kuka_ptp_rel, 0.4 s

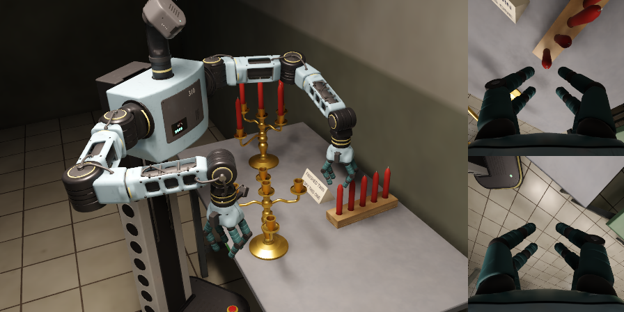R joints 89 67 -84 104 91 -95 40, 464 -319 1061, -1 0 -100, 100 -5 -1, 28, tips 19 -22 131, 19 22 131, -19 22 131, -19 -22 131. L joints 91 43 -107 82 93 -74 -136, 538 242 945, 0 0 -100, 99 10 0, 34, tips 19 25 131, 19 -25 131, -19 -25 131, -19 25 131. Torso joints 767. Base. Camera 993 -1059 1828, -48 72 -50, 85 52 -7

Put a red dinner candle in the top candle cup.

R: PTP_REL {A1 -0.20, A2 0.05, A3 -0.12, A4 0.08, A5 -0.15, A6 0.28, A7 0.02}
R: GRIP(28.1)
L: PTP_REL {A1 -4.47, A2 -1.76, A3 -0.55, A4 -3.02, A5 -1.79, A6 4.53, A7 -0.51}
L: GRIP(33.5)
SET_torso({t1 2.1})
